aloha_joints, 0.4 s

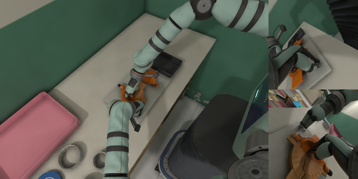R joints 111 13 -137 72 -139 -25 -104, 502 68 29, 6 2 -100, 0 100 2, 0, tips 11 35 104, 18 38 104, 3 41 104. L joints 44 51 -47 105 104 -73 -21, 420 123 27, -2 1 -100, -2 100 1, 4, tips 16 -27 104, 13 -50 105, 5 -38 52. Torso joints 229. Base. Camera 251 357 678, 34 -42 -84, -81 -59 -3
[0.763, 0.886, -0.825, 1.839, 1.816, -1.276, -0.363, 0.05, 0.016, -0.027, 0.104, 0.013, -0.050, 0.105, 0.005, -0.038, 0.052, 1.942, 0.230, -2.396, 1.260, -2.418, -0.431, -1.820, 0.00, 0.011, 0.035, 0.104, 0.018, 0.038, 0.104, 0.003, 0.041, 0.104, 0.229, 0.000, 0.000, 0.000]

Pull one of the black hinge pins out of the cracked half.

[0.766, 0.883, -0.826, 1.835, 1.814, -1.276, -0.364, 0.09, 0.012, -0.024, 0.104, 0.013, -0.052, 0.105, 0.005, -0.038, 0.052, 1.909, 0.217, -2.396, 1.229, -2.422, -0.433, -1.829, 0.00, 0.014, 0.047, 0.100, 0.017, 0.035, 0.102, 0.003, 0.040, 0.104, 0.228, 0.000, 0.000, 0.000]
